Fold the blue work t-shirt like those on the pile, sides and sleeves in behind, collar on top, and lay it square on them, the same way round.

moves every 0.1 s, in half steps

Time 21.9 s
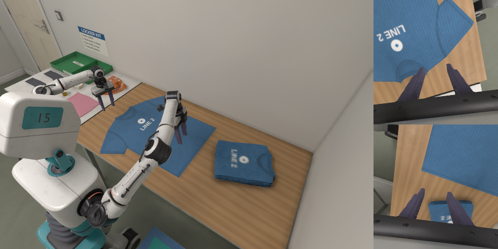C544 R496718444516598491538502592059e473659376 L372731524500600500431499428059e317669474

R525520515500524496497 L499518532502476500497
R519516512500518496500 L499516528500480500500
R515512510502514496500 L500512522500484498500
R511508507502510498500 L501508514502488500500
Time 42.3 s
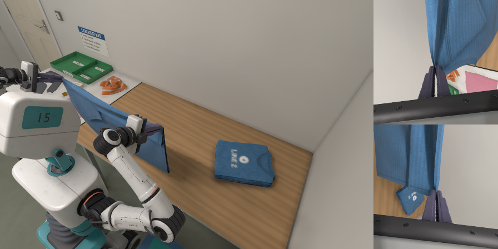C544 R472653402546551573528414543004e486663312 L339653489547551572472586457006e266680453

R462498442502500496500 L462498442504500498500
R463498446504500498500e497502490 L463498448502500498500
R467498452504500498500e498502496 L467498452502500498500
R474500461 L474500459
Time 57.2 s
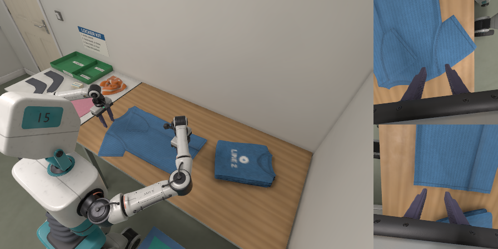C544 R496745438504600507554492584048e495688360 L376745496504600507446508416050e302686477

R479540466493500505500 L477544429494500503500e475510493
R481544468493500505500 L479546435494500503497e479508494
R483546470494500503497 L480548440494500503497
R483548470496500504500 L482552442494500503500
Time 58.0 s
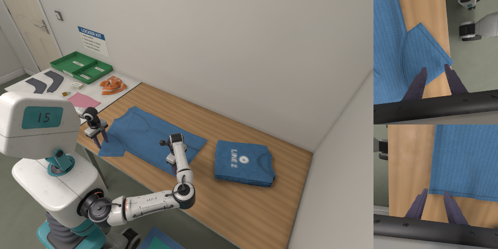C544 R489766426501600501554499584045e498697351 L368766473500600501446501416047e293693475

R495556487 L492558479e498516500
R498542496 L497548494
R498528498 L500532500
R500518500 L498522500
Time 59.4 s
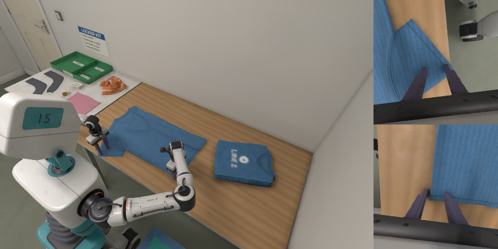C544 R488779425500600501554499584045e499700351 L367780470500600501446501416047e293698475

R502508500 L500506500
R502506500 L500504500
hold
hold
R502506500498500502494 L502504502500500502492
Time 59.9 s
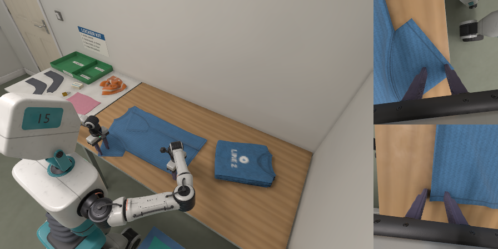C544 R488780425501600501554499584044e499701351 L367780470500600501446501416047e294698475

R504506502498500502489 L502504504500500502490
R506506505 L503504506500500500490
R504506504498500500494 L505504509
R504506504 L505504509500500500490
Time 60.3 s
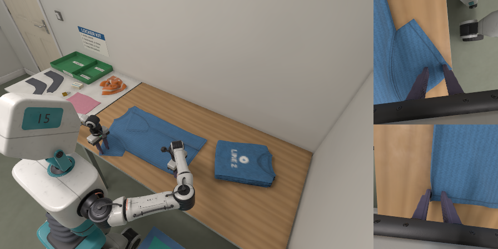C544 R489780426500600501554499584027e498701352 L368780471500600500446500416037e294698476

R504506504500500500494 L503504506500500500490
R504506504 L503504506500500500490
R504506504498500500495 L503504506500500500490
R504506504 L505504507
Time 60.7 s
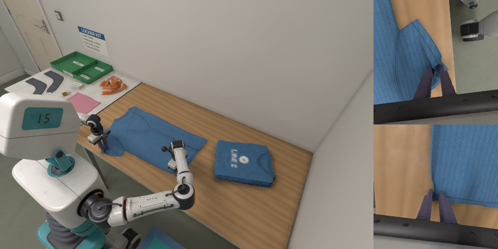C544 R490780427501600501554499584016e498701353 L369780472500600500446500416018e295698476

R504506504500500502494 L505504507500500500492
R504506504 L503504506
R504506502500500500497 L503504506500500500497
R504506504 L505504509
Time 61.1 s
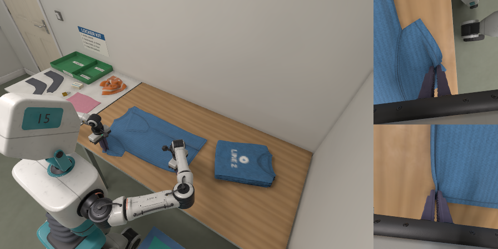C544 R491780428500600501554499584006e498701354 L369780473500600500446500416007e296698476

R504506504
R504506502 L502506504
hold
hold
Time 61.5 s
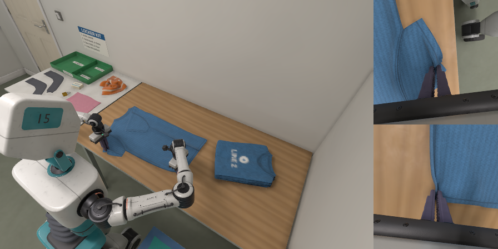C544 R491780429500600501554499584006e498701354 L370780474500600500446500416007e296698477

R502506500498500500495 L502504502500500500495
hold
hold
hold
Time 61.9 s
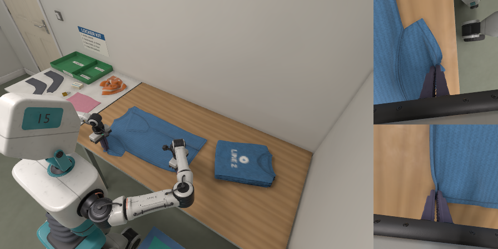C544 R491780429500600500554499584003e498701355 L370780474500600500446500416003e296698477

hold
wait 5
L500500500
R500502500 L500496500
R502496500 L500486502
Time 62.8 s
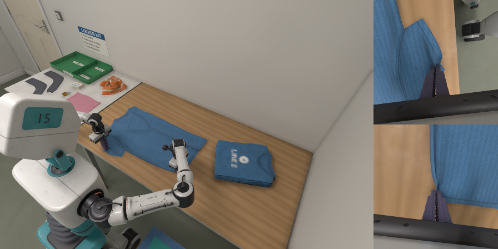C544 R491780429500600500554500584003e498701355 L370780474500600500446500416003e296698476

R502490500 L502476502
R502484502 L504468502
R502482502 L504462504
R502484504 L505454509
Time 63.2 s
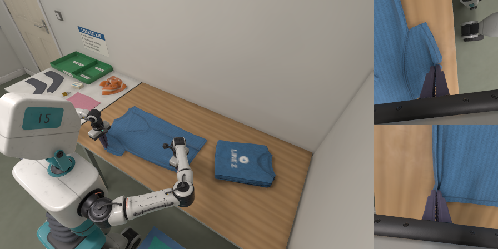C544 R492777429500600500554500584003e498700355 L371773475500600500446500416003e296695476

R504484504 L509452513
R503484506 L512448519
R505484507 L514448522
R505484509 L515450526e520476504
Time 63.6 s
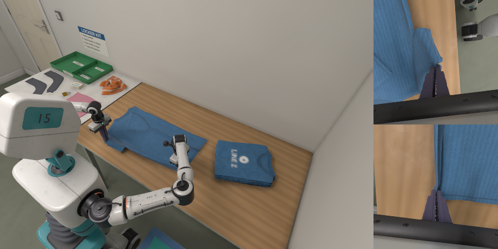C544 R492773431500600500554500584003e497698356 L373761479500600500446500416003e298692476

R507484509 L517454530e524476505
R507484511 L522454535e526478505
R509486513 L524456537e530484505
R510484517 L526458541502500500500e534484506
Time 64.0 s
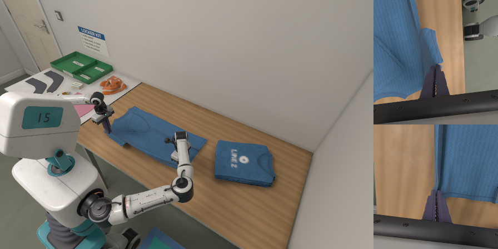C544 R494769433500600500554500584003e497697358 L378750487500600500446500416003e303687477

R510484517 L526464543e536486506
R510486517 L527472545e532484503
R510490517 L529478547502500498500
R512492519 L531482550504500498500
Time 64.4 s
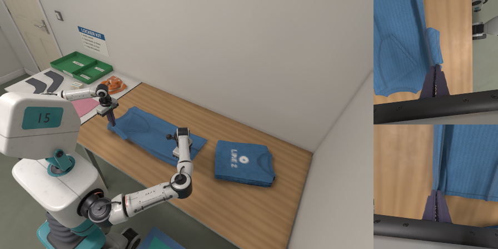C544 R497766437500600500554500584003e495696362 L385744497500600500446500416003e311684478

R514494522 L531484550506500499500
R514496522 L533488552506500497500
R514496522 L533492552506500497500
R514498522 L533496552506500497500
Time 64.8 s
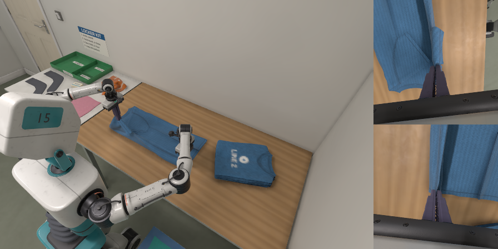C544 R500765442500600500554500584003e493696367 L392742508502600504446504416003e320683479

R512500519 L535502552507500495500
R512502519 L533508552507500495500
R512504519 L533514552509500495500
R512506519 L533518550509500495500
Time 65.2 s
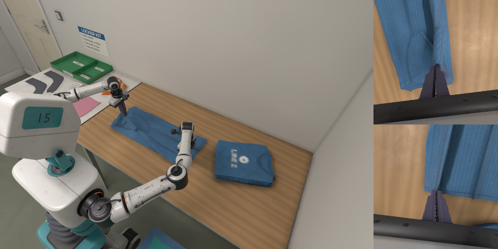C544 R502766446500600500554500584003e491696372 L398743518505600508446509416003e329685479

R510508517 L531522550508500497500
R510508515 L529524547508500497500
R511508513 L528528543509502495500
R509510513 L526534541509502495500
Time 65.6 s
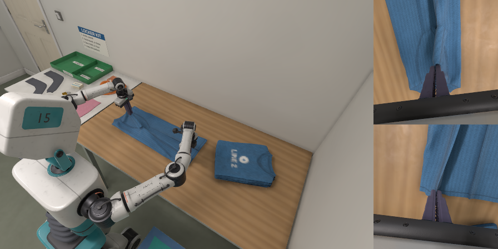C544 R505768450500600500554500584003e489698376 L406750530508599513446516417003e337688479

R507512513 L524540541509500495500
R507514511 L522546539509500495500
R507514511 L521548532507500495500
R507514509 L517546526506500497500
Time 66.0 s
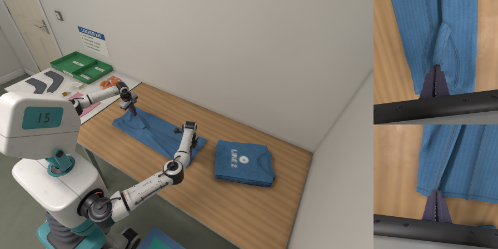C544 R506771452500600500554500584003e487699379 L410760537512598518447521418003e343694478

R505514507 L514544522506500497500
R503512506 L512542517506500497500
R504512504 L508538515
R504510504 L507532511502500498500
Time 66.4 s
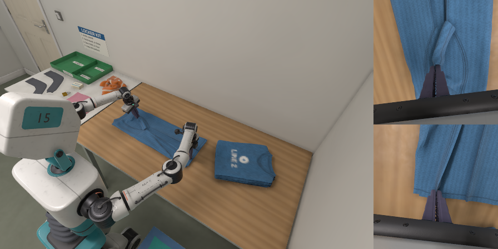C544 R507773453500600500554500584003e485701381 L412768541513597521447524419003e347699478

R502508502 L505526507502500498500
R500506502 L504518502
L502512502
hold
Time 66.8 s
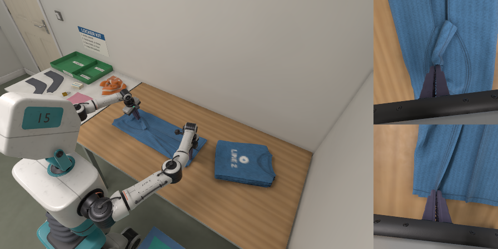C544 R507775454500600500554500584003e485702382 L413772541514597522447526419003e348701477

hold
hold
hold
R502500502502500500510 L502500502502500498510
R504500504502500498512 L502498504502500498514
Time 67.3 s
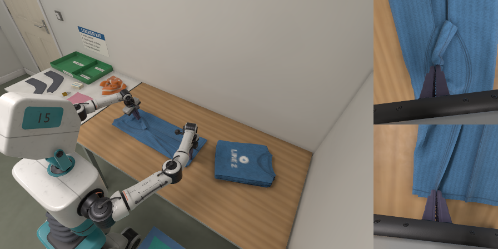C544 R507775454500600501554499584003e485702382 L414772542514596522448527419003e348702477

R505498507502500498500 L503498506502500498500
R505498509504500498515 L507496507504500498522
R505498507504500498500 L505498507504500498500
R505498507502500498506 L503498506502500496507
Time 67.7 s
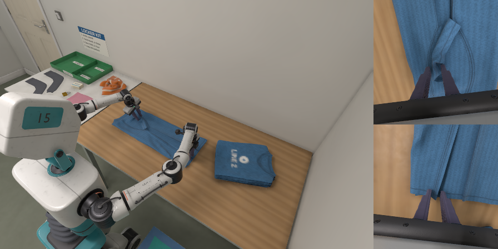C544 R509774455502600503554496584030e485702381 L415772543515596525448529420034e348701477

R503498506502500498500 L503498506502500496500
R503498506504500498500 L505498509504500498500
R507496511504500496500 L510496515506500497500
R510494515507500495506 L518494522509500495505
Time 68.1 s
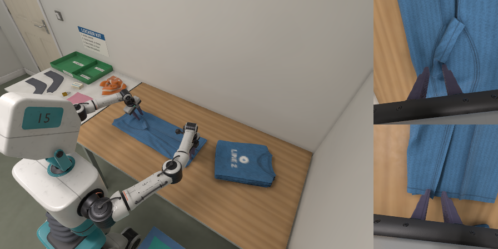C544 R510774457504600506554493584036e485701382 L416771546518594528449534421040e348702477

R514486524511500493500 L523488533515500490500
R517474526513500491510 L526476537519500488507
R512458521511500493500 L518458524515500492500
R505444513506500497504 L507444511506500497504
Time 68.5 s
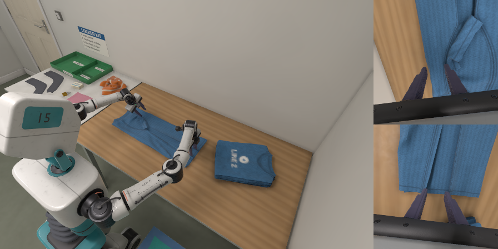C544 R513767462509599514553483583050e486699381 L421764552524589538451545425051e348700477

R499436508 L502436504
R493434507 L500434498496500502500
R489438505498500502500 L495436493492500503500
R486442503496500502500 L485442488489500507500
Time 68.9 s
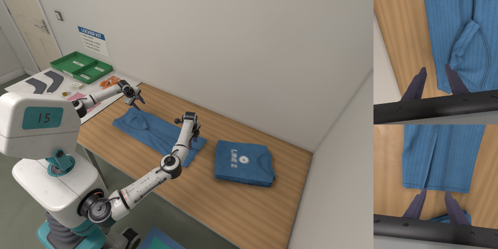C544 R511752463509599514553484583050e484693382 L420750551523591535451541423050e350694476

R480444500496500502500 L476446479489500509500
R474448497496500504500 L469448473489500509500
R472452495496500504500 L459452466489500507500
R472458495496500502500 L459460466489500507500
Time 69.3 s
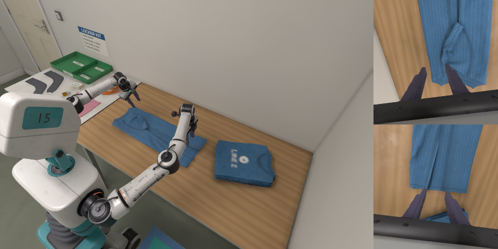C544 R506741463507599511554487583050e481687384 L412739545517595527448532421050e347687476

R476470495496500502500 L465470472491500505500
R484482496 L476482477494500503500
R492494497 L487492489
L496498498498500502500
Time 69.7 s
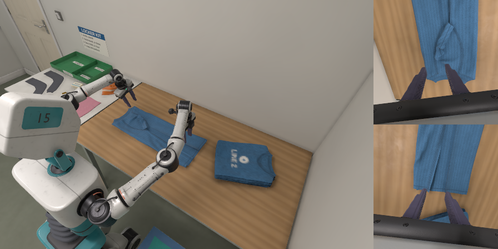C544 R502738462506599509554489584050e481684384 L408735541515596524448528420050e341684477

R500500500
hold
L500500500
hold
L500500498500498500500
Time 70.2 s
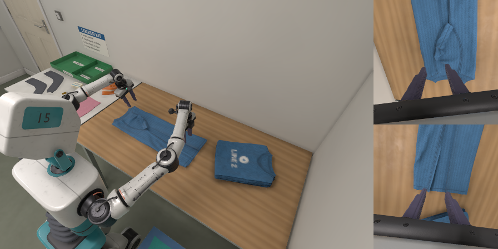C544 R502738462506599509554489584050e481684384 L408735541515596523447528419050e342684477

L498500496498496498500
L495500489498492496504
L492502483497486494500e467492507
L490502477497482494509
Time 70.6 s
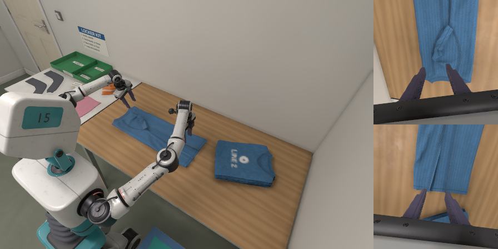C544 R502738462506599509554489584050e481684384 L407736538516596523456528415060e338683478

L491506473495478491500
L491510473493474489505
L493512473493472489500
L493514473493472489505
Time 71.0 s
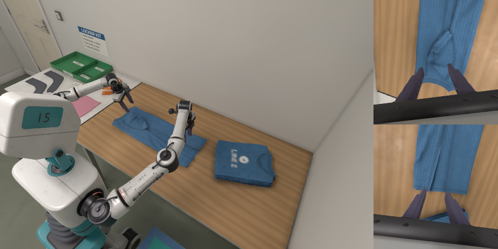C544 R502738462506599509554489584050e481684384 L405738532519596523475527407070e329683479

L494518477493472489500
L496522479493472489504
L498524482493472489500
L498526484493472487503
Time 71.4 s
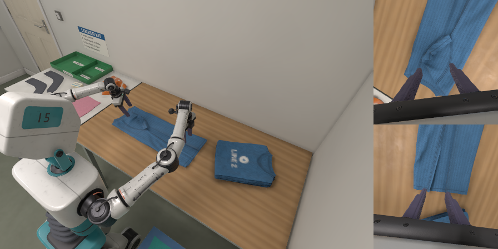C544 R503738462506599509554489584050e481684384 L404742528522595523499523403077e323685480

L497528486493472487500
L501530488493474489503
L503530488493472489500
L503534488493472489500
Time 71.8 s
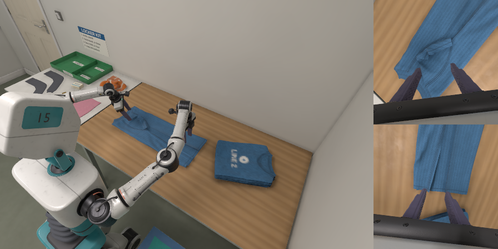C544 R503738462506599509554489584050e481684384 L404749525525594523521518404079e319689480

L503534492495472489500
L503534494495472487503
L505536492493472487500
L505538494493472489500
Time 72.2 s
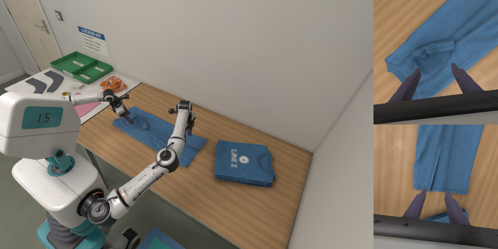C544 R502738462506599509554489584050e481684384 L405757524529593525543510410082e316692480

L505538494493472489500
L504538496495474489500
L504540496495476489500e496508500
L508546501497482492500e502512500
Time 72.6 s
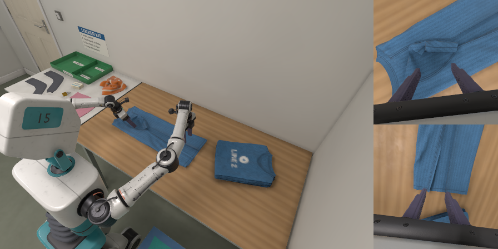C544 R502738462506599509554489584050e481685384 L406766523531591527560503420082e315695481

L513554507
L519550514502500496500
L524528521505500494500
L531508527507500495500
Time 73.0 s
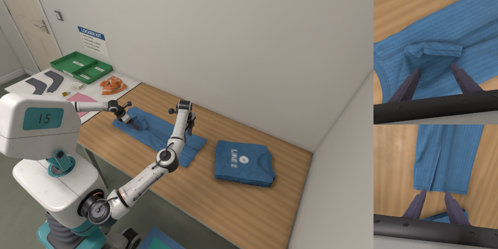C544 R502738462506599509554489584050e480685384 L411774526533590529562502421082e318700481

L543500535507500493500
L548500541507500493500
L550502543507500493500
L549500545509500491500
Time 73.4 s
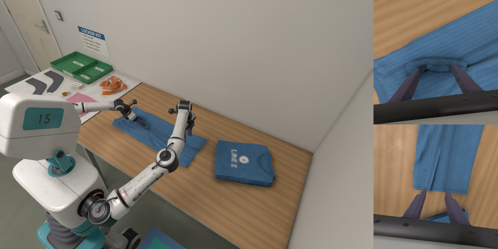C544 R502738462506599509554489584050e480685384 L422775535538587533562503421082e328703481

L549498545509500491500
L551498548509500489500
L553498550511500489500
L549498547511500489500
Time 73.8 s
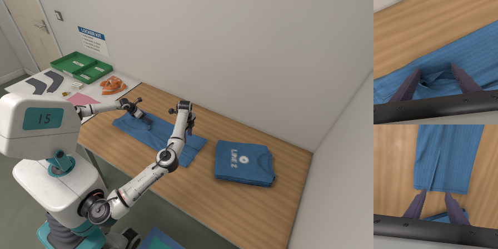C544 R502738462506599509554489584050e480685384 L433774546544581538562503421082e339707479

L544498539511500487500
L532496523509500491500
L521490506
L515476496502500500497
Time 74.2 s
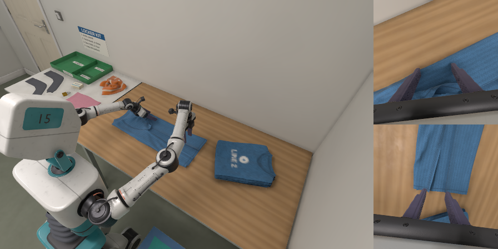C544 R503738462506599509554489584050e480685384 L439773549548577542562504421082e347710477

L509462491498500502500
L507450489496500504492
L505440486496500504500
L502442482497500506497
